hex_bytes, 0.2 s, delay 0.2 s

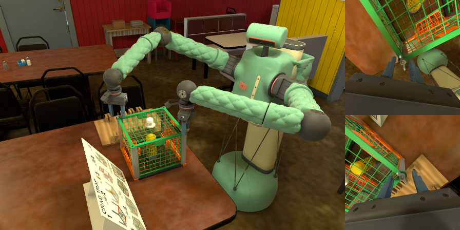R -283 677 1095, 0 100 -1, -98 0 19, 50. L 64 679 967, 0 100 0, 32 0 95, 34. Camera 903, 0 53 85, 100 0 0

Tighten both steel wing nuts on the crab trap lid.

7FF8008048087F73768BA7F07FA71B800800801AFB
